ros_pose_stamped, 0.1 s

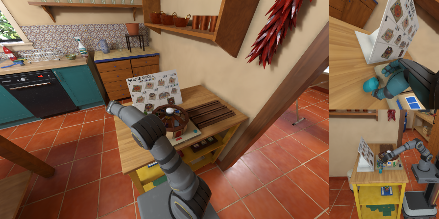R 580 78 70, 2 -3 -100, 49 -87 3, 47, tips 12 9 105, 18 69 105, 4 69 106. Base. Camera 16 123 614, 68 -33 -65, -43 -90 0
pose: {position: {x: 0.5796, y: 0.0776, z: 0.0698}, orientation: {x: 0.968, y: 0.252, z: 0.006, w: 0.015}}
gripper: {position: 0.0465}
thumb: {thumb_x: 0.0124, thumb_y: 0.0095, thumb_z: 0.1047}
index: {index_x: 0.0175, index_y: 0.0685, index_z: 0.1053}
middle: {middle_x: 0.0036, middle_y: 0.0686, middle_z: 0.1055}
base: {forward: 0.0000, left: 0.0000, turn_left: 0.000}

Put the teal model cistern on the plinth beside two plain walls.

pose: {position: {x: 0.5801, y: 0.0770, z: 0.0473}, orientation: {x: 0.968, y: 0.252, z: 0.006, w: 0.015}}
gripper: {position: 0.0469}
thumb: {thumb_x: 0.0123, thumb_y: 0.0092, thumb_z: 0.1042}
middle: {middle_x: 0.0037, middle_y: 0.0686, middle_z: 0.1056}
base: {forward: 0.0001, left: -0.0002, turn_left: 0.000}
